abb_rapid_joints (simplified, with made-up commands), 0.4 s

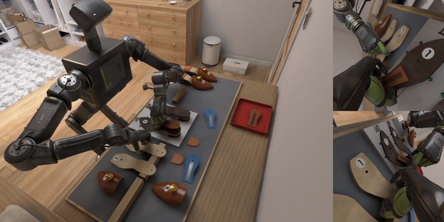R joints 63 74 -73 125 94 -48 -56, 392 -205 34, 36 0 -93, -5 100 -2, 28, tips 16 19 107, 16 80 110, 6 45 63, -11 43 56, -22 42 51. L joints 55 19 -59 118 51 -78 -18, 406 -59 68, 41 -1 -91, 2 100 0, 22, tips 17 -21 107, 17 -71 108, 6 -45 63, -10 -43 56, -22 -42 51. Torso joints 328. Base. Camera 758 -614 775, -37 62 -69, 88 47 -5
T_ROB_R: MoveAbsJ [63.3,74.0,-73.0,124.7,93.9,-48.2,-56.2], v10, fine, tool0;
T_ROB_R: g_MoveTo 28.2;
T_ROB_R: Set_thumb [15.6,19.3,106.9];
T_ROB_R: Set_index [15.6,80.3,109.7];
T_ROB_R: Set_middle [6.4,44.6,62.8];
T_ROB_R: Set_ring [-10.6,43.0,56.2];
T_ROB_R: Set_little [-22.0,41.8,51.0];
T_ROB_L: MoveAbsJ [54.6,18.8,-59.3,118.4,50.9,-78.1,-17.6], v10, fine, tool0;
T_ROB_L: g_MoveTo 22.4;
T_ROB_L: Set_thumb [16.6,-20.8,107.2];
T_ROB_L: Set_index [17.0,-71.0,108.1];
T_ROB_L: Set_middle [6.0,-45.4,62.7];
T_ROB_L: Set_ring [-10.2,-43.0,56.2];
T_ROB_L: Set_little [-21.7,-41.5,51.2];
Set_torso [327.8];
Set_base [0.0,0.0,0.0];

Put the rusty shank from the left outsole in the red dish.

T_ROB_R: MoveAbsJ [63.3,73.9,-73.0,124.7,93.7,-48.2,-56.1], v10, fine, tool0;
T_ROB_R: g_MoveTo 13.7;
T_ROB_R: Set_thumb [15.7,29.2,103.2];
T_ROB_R: Set_index [17.8,65.7,105.4];
T_ROB_R: Set_middle [6.3,44.6,62.7];
T_ROB_R: Set_ring [-10.8,43.2,55.8];
T_ROB_R: Set_little [-21.6,41.8,51.0];
T_ROB_L: MoveAbsJ [54.7,18.9,-59.8,119.4,49.0,-78.1,-17.5], v10, fine, tool0;
T_ROB_L: g_MoveTo 6.8;
T_ROB_L: Set_thumb [16.7,-27.9,105.0];
T_ROB_L: Set_index [18.0,-64.0,105.7];
T_ROB_L: Set_middle [6.1,-45.5,62.6];
T_ROB_L: Set_ring [-10.3,-43.4,56.2];
T_ROB_L: Set_little [-21.0,-41.3,50.9];
